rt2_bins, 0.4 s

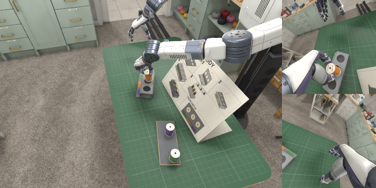R 667 -181 956, -14 3 -99, 96 -26 -14, 89, tips 15 -5 124, 21 99 126, 4 99 126, -12 99 122, -27 98 106. L 672 49 891, -20 5 -98, -53 83 15, 31, tips 15 -23 124, 24 -69 125, 6 -68 125, -10 -43 56, -22 -42 50. Base. Camera 842 777 1593, -12 -63 -76, -98 18 0

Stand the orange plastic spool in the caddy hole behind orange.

0 128 128 128 128 128 128 18 128 128 128 128 128 128 128 128 128 128 128 128 128 128 128 129 125 127 128 129 127 215 128 128 128 128 128 128 128 128 128 128 128 128 128 128 128 128 128 128
